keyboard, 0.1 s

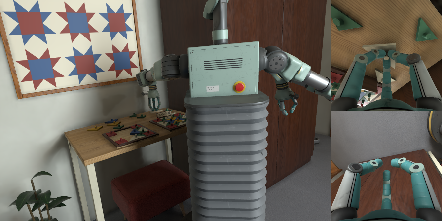R 659 391 1224, 26 96 10, -93 22 30, 22, tips 0 -19 146, 16 9 146, -16 9 146. L -120 413 1647, -1 100 4, -13 -5 99, 8, tips 0 11 146, 10 -6 146, -11 -6 146. Base. Camera 462, -2 26 97, 100 9 0

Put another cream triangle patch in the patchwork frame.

L> a9 r5 s19 e3 x8
